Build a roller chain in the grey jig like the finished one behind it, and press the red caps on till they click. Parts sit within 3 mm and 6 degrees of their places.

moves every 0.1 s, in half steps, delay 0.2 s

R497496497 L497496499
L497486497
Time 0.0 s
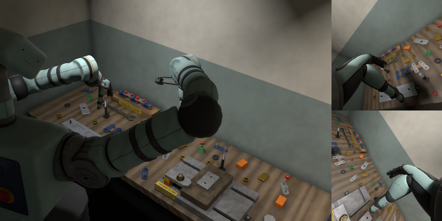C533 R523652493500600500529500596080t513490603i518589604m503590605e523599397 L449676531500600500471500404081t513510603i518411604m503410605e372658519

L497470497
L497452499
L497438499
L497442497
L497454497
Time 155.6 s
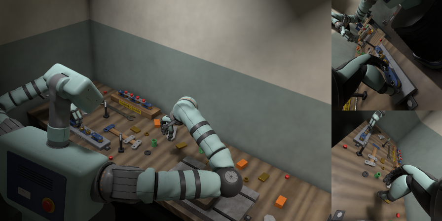C533 R510705519500600500453500588026t513520604i517559605m504558605e556688440 L404727566501600501420500560056t513495604i518425605m503428605e329703542

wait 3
Lt500495500i499504500m500501500
Lt500499500i500500501m500500501
Lt500501500i500499500m500499500
Lt500502500i500498500m500498500
Lt500503500m500497499
Lt500503500i500497500m500497500
Lt500504500i500496500m500494500
Li500497500
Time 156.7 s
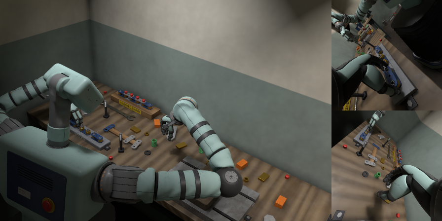C533 R510705519500600500453500588026t513520604i517559605m504558605e556688440 L404727566502600501420500560062t513498604i518423605m503424605e329703542

hold
Lm501499500
L499484498
L499460498
L514448498500488500500t500502500i500498500m500498500
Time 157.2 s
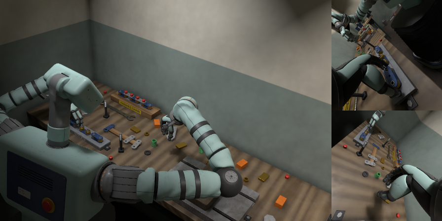C533 R510705519500600500453500588026t513520604i517559605m504558605e556688440 L404726566502600501420500560069t513502604i518420605m503420606e329702543

L540452497500464500500
L555466499498448501500
L557480500497444499500
L555490499499442498500e516506510
L552494498499440498500e516504510
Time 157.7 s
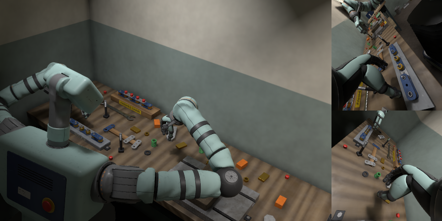C533 R510705519500600500453500588026t513520604i517559605m504558605e556688440 L414716566500600501404500529073t513504604i518418605m504418606e332697546

L551498497499440498500e519498513
L549498497502442499500e525492517
L550498499502442499500e532492523
L550500499499440498500e542492525
L550504499499440498500e554494528
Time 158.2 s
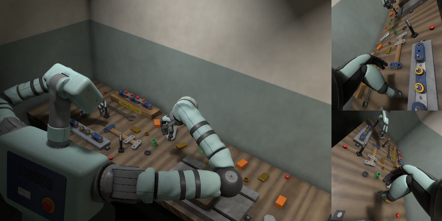C533 R510705519500600500453500588026t513520604i517559605m504558605e556688440 L429716567500600501404500473073t513504604i518418605m503418606e338695550

L552508498500440500500
L550520499500444500500
L543530498502450499500
L530536498502462499500
L513536499500478500500
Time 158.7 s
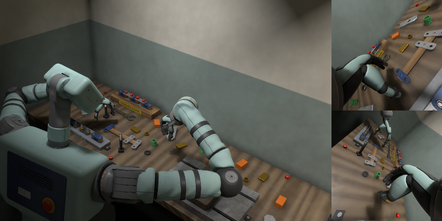C533 R510705519500600500453500588026t513520604i517559605m504558605e556688440 L441720567500600500428499430073t513504604i518418605m503418606e351693556

L501526497500490500500
hold
hold
hold
L500512500
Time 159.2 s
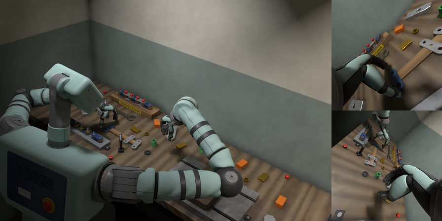C533 R510705519500600500453500588026t513520604i517559605m504558605e556688440 L444727566500600500440500420073t513504604i518418605m503418606e357696558

L500526500t500498500i500502500m500501500
L499528498t500495501i500503501
L499520498t500499500i500501500
L499510498
hold
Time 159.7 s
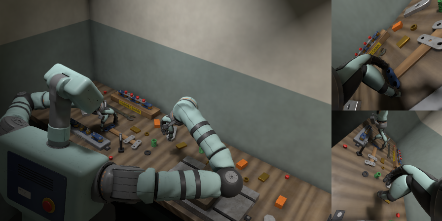C533 R510705519500600500453500588026t513520604i517559605m504558605e556688440 L445733567500600500440500420069t513501605i518420606m503419606e357700557

hold
Lt500497500i500502500m500502500
Lt500494500i500508500m500508500
Li500510500m500511500
Lt500495500i500504500m500505500
Lt500499500i500499500m500505500
Lt500495500i500501500m500499499
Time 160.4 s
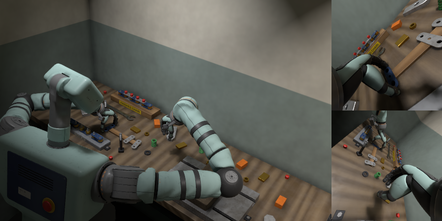C533 R510705519500600500453500588026t513520604i517559605m504558605e556688440 L445733567500600500440500420059t513498604i518426605m504427606e357700557

Lt500491500i499506500m500501499
Lt500490500m500502499
Lt500490500i499507500m500504500
Lt501490500i500508500
hold
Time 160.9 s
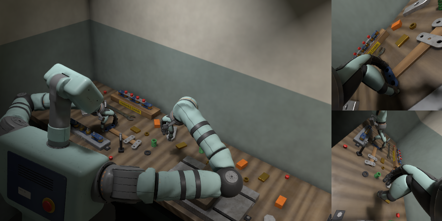C533 R510705519500600500453500588026t513520604i517559605m504558605e556688440 L445733567500600500440500420057t512496604i518425605m503427605e357700557

hold
L497474497500508500500
L497450497498520501500
L491442495496536500500
L483444492494552501500e473488493
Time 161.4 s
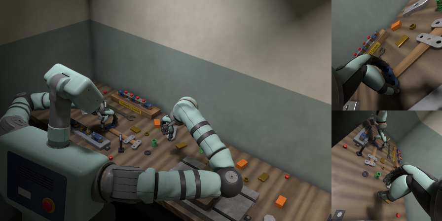C533 R510705519500600500453500588026t513520604i517559605m504558605e556688440 L444730567499600500436499423056t513496604i518426605m503428605e356697557

L475452487494562501500
L468464484494564501500
L465476481494564501500
L462486480491564500500
L462492480491566500500e485518491
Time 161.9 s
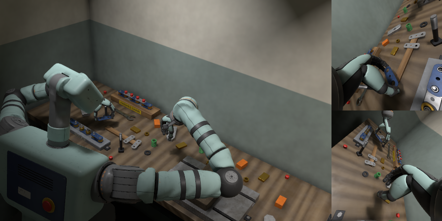C533 R510705519500600500453500588026t513520604i517559605m504558605e556688440 L438718564497600495406495466056t513496604i518426605m503428605e347694554

L460496479491566500500e493518494
L457500478489564500500e496514495
L454504477490564498500
L453514475490560498500
L456524476491552500500
